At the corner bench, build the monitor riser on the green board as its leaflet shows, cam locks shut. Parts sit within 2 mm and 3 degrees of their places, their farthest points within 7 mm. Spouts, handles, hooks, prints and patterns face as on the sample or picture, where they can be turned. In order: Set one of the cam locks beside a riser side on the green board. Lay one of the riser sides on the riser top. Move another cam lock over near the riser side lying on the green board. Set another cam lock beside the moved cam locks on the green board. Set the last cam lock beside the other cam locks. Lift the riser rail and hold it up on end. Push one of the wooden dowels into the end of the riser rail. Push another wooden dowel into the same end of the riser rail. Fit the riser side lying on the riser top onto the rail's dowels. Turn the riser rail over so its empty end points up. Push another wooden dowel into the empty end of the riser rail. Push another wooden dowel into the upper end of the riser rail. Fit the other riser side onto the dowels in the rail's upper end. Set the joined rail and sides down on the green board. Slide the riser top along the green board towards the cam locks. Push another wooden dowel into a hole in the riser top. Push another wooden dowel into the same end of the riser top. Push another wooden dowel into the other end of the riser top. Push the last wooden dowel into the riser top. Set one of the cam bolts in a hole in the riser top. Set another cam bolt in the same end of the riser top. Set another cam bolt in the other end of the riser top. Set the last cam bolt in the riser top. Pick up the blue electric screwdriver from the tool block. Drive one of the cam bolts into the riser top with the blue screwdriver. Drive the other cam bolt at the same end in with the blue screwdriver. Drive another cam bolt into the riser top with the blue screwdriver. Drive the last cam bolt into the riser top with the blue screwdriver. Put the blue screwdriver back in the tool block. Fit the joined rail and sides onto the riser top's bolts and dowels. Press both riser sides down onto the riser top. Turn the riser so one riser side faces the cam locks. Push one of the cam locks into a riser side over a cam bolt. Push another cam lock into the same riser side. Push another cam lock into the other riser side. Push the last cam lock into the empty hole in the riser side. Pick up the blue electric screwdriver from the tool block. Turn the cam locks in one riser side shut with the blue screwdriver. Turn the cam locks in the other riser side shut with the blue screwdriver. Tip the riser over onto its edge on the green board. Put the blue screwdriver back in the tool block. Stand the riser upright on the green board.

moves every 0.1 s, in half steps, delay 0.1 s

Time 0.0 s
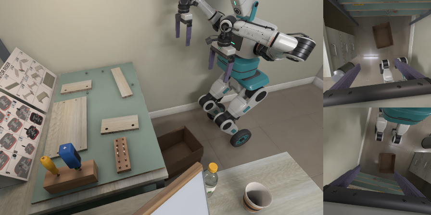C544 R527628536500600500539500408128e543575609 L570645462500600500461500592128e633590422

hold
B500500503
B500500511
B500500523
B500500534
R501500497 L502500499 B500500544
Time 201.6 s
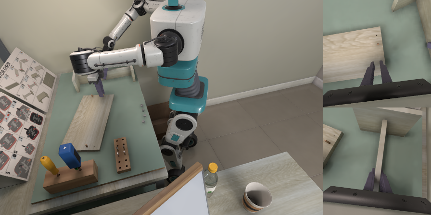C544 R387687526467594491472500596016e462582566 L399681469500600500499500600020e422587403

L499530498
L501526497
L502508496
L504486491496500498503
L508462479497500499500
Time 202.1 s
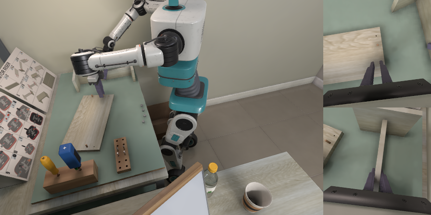C544 R387687526467594491473500596016e462583566 L398682469500600501499499600020e422588403

L514450464
Re498502501 L526466434e511466428
L539484405e522476404
Re502506503 L547494389e536484391
L548496384e547484389
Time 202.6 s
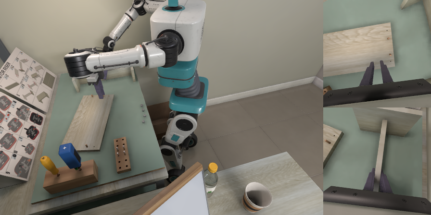C544 R387687526467594491472500596016e462582566 L404674454499600500499500600023e425581387

L550496383
L547494382
L549496381
L549494381
L549496381
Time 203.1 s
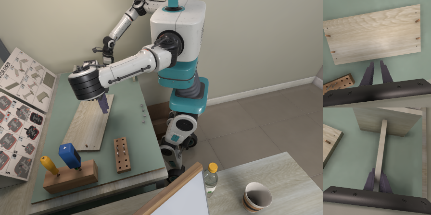C544 R387687526467594491472500596016e462583566 L418672422499600500499499600023e444579356

L549496381
L547496382
L547496382
L546498385
L546502392e632532483
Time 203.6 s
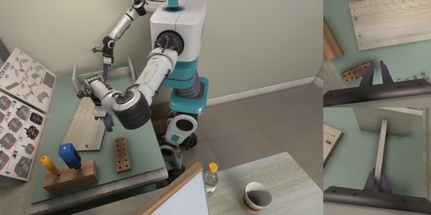C544 R387687526467594491472500596016e462583566 L433671386499600501499499600023e488586333

L536514414e596524495
L522528443
L511540471
L501546490
L499538498
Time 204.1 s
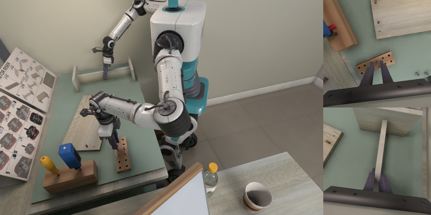C544 R387687526467594491472500596016e462583567 L440678370500600500499500600023e501589332

L500522500
L500510500
hold
hold
hold
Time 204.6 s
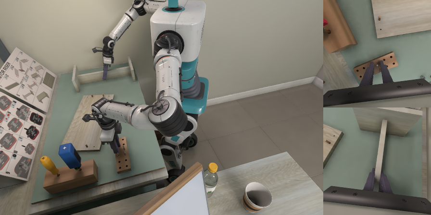C544 R387687526467594491472500596016e462583566 L440682370500600500499500600023e500588332

hold
L501500502501500509500
L502500503500500516477
L502500503499500514500e539510503
L501500502501500509500
L500500500500500504500
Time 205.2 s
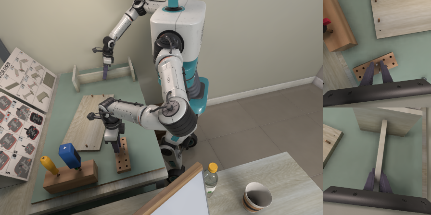C544 R387687526467594491472500596016e462583566 L441682370491600500499500600020e506589333

hold
L500498500
L500494500
L502482499501500497500
L503466501501500495500
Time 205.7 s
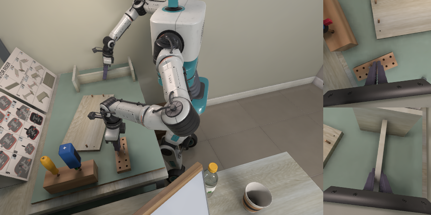C544 R387687526467594491472500596016e462582566 L441681370490599500499500600005e508590333

L497454502500500488500
L485450502500500484500
L454470504499500487500
L423494508
L397506509499500498500
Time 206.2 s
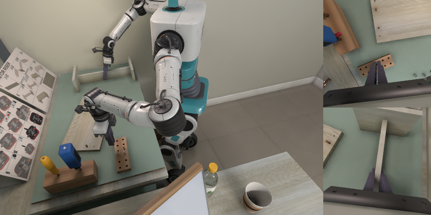C544 R387687526467594491473500596016e462583566 L434671371500600500499500600005e500588332

L381512510
L374512511
L375512513
Re498502501 L374512511e391480552
L376512510e396486563
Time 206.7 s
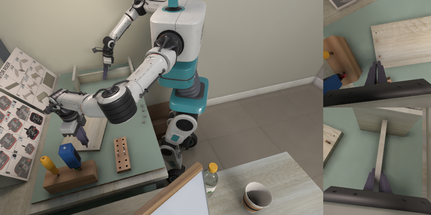C544 R387687526467594491473500596016e462582566 L401674374501600500499500600005e466583339

L378510509e404494570
L388512507
L420508505
L450506501
L476504498
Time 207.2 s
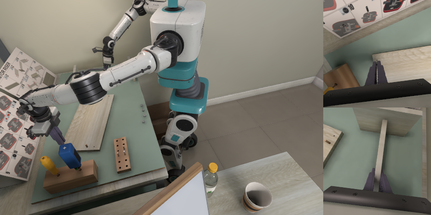C544 R387687526467594491473500596016e462583567 L372676376501600500499500600005e440583359

hold
hold
hold
hold
L503504501
L507508500
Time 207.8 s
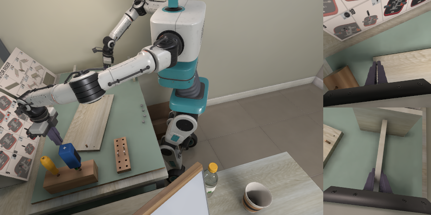C544 R387687526467594491473500596016e462583567 L371677376500600500499500600005e440583360

L512512500
L513514499
L510514501
L504512500
L502510499
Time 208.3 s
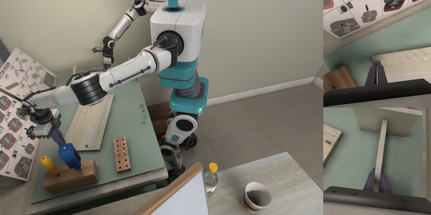C544 R387687526467594491473500596016e462583567 L374680376500600500499500600005e441584358

L500508500
L500508500
hold
hold
L498508501
L499506503
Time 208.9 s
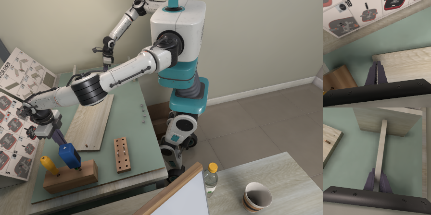C544 R387687526467594491473500596016e462583566 L374681376500600500499500600005e441585358

hold
L500504504
L501504502
hold
L500504500
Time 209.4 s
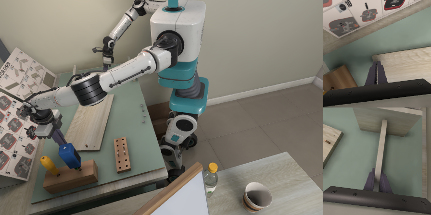C544 R387687526467594491472500596016e462583567 L374681376500600499499501600005e441584358

L498504501502500499500
L497504502
L498504504
hold
L499506503
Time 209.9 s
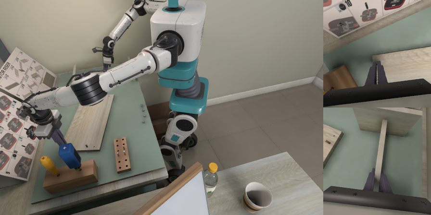C544 R387687526467594491472500596016e462583567 L374681376501600499499501600005e441585359

hold
L499508503
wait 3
L500506504
L500504504
L501502506
hold
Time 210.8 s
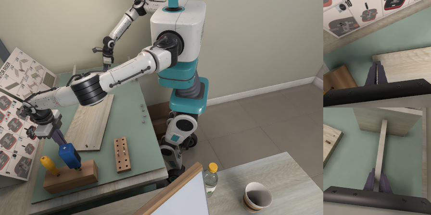C544 R387687526467594491473500596016e462583567 L374681376500600499499501600005e441585359

L500504504
hold
L501502502
L503502501
hold
L503504501
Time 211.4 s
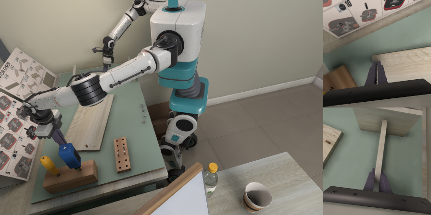C544 R387687526467594491473500596016e462583567 L374681377500600500499500600005e441585358

hold
L502504499
L501502497
hold
L501504497
hold
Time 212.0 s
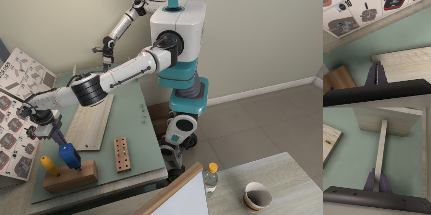C544 R387687526467594491473500596016e462583567 L374681376500600500499500600005e441585358

L499504498
L499502498
L498502497
L498504497
L497506499
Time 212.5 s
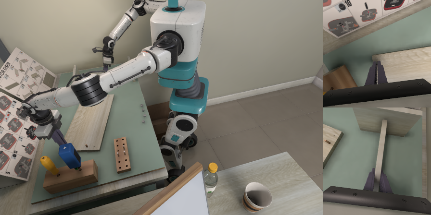C544 R387687526467594491473500596016e462583567 L374681376501600501499499600005e441585358

L497504499
L496502500
hold
L498504501
hold
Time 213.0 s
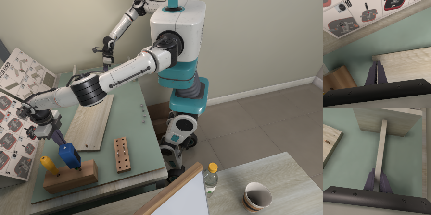C544 R387687526467594491473500596016e462583567 L374681376501600500499500600005e441585359

L499500503
L499498503
hold
L499502503
L501504502
L501506502
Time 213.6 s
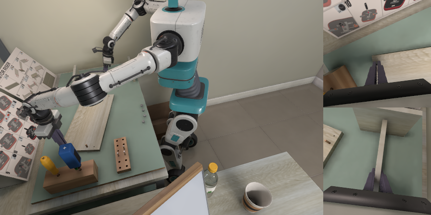C544 R387687526467594491473500596016e462583567 L374681377500600500499500600005e441585359

L502506499
hold
hold
hold
L500504500500512500500
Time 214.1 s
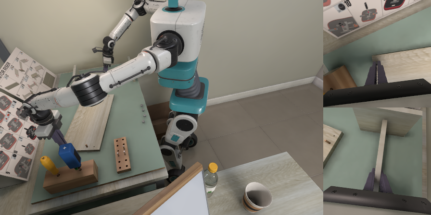C544 R387687526467594491473500596016e462583567 L374681377500600500499500600005e441585359

L500504500500526500500e497498502
L500504500500548500500
L500504500500568500500
L500504500500578500500
L500504500502582499500e497502502
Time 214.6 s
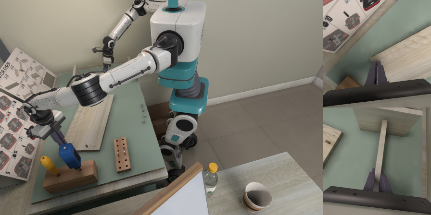C544 R387687526467594491473500596016e462583567 L374681377500600500540500592005e441585359

L502504499500584500500
L501504497500582500500
L501504497500568500500
L499504498500550500517
L499504498498530501500
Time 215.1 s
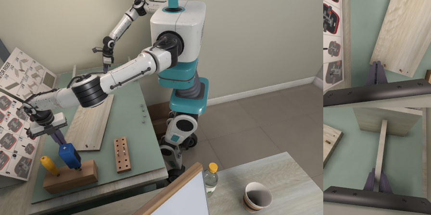C544 R387687526467594491473500596016e462583567 L374681377500600500591500541005e441586358

L501502497
L501498497500504500500
L499488498500502500506e502486499
L502466499
L511452498500502500500
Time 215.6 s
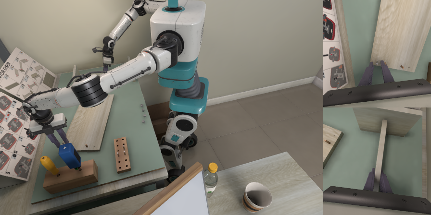C544 R387687526467594491473500596016e462583567 L374680376500600500594500535028e441585358

L537462492499508498500
L566478487499514498500
L596494478500518500500
L617504474502522499500
L624508474502526499500
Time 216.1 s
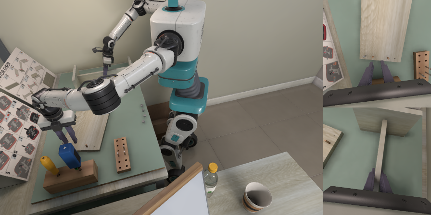C544 R387687526467594491472500596016e462583567 L392673373499600499597501524028e454582346

L625508476501526497500
L627508475501526497500
L625508476501526497500e624520471
L620508476501524497500
L611508479501522497500
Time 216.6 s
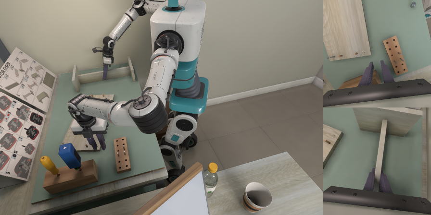C544 R387687526467594491472500596016e462583567 L426674366499600500600501499028e487586333

L584506481499518498500
L551502489499510498500
L523502496501504497500e523508503
Le507508500
hold
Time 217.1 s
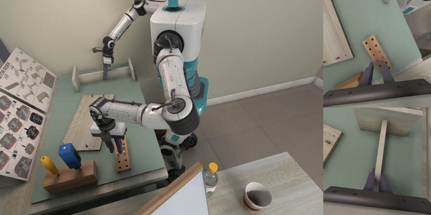C544 R387687526467594491472500596016e462583567 L442675363500600500599500488028e508588333

L500500500
L500500500500500500494
L500502500
L500506500
L500514500
L500524500
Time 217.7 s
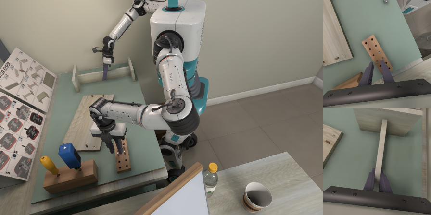C544 R387687526467594491472500596016e462583567 L442676363500600500599500488023e508588333

L500526500
L500524500
L500516500
hold
hold
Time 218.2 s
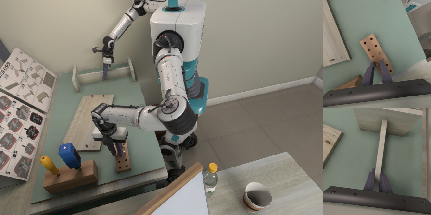C544 R387687526467594491472500596016e462583567 L442682363500600500599500488022e506587332

hold
hold
hold
L498500501
hold
hold
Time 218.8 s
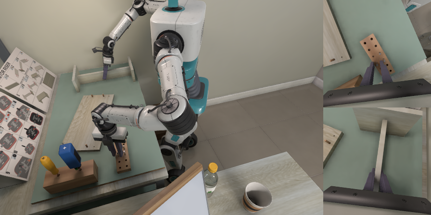C544 R387687526467594491472500596016e462583567 L442682363500600500599500488022e506587332

L500500500500500500478
hold
hold
hold
hold
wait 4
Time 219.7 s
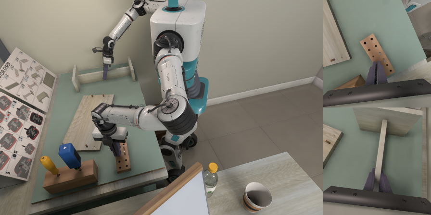C544 R387687526467594491472500596016e462583567 L442682363500600500599500488005e506587332

L500494500
L500484500
L498468501
L496452505
L478456513e484508500
L454474525
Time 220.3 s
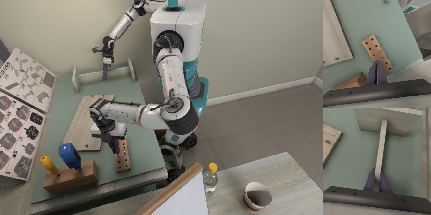C544 R387687526467594491472500596016e462583566 L441674363500600500599500488005e506588333

L427496538
L408512549
L401520553
L405520551
L424514540
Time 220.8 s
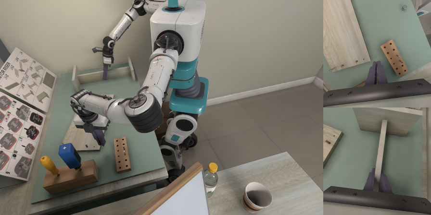C544 R387687526467594491473500596016e462583567 L421674374501600500599499488005e481585334

L451508527
L475506512
hold
L498500501
hold
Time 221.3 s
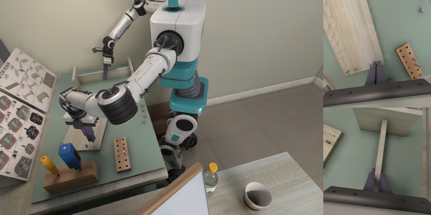C544 R387687526467594491472500596016e462583567 L409677380500600500599500488005e467584339

hold
L500502496
L500508493
L500512488
L499514487
L501514490
